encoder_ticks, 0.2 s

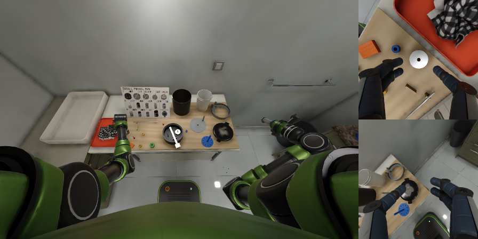R joints 58 2 131 61 -100 92, 424 -500 1242, 56 -26 -79, -63 -75 -20, 50, tips 0 -34 146, 12 33 147, -12 33 147. L joints 21 17 65 -21 -46 -158, 568 461 917, -9 11 -99, 81 58 -1, 61, tips 0 40 145, 12 -39 146, -12 -38 146. Torso joints 830. Base. Head 0 58. Camera 102 0 1822, 53 0 -85, 0 -100 0
2707,2067,3543,2740,907,3096,50,0,-34,146,12,33,147,-12,33,147,2290,2244,2783,1804,1525,246,61,0,40,145,12,-39,146,-12,-38,146,830,0,0,2048,2048,2707

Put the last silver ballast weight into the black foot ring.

2707,2067,3543,2739,907,3096,50,0,-34,145,12,33,147,-12,33,147,2302,2259,2708,1787,1587,260,62,0,40,145,12,-39,146,-12,-39,146,830,0,0,2048,2048,2707
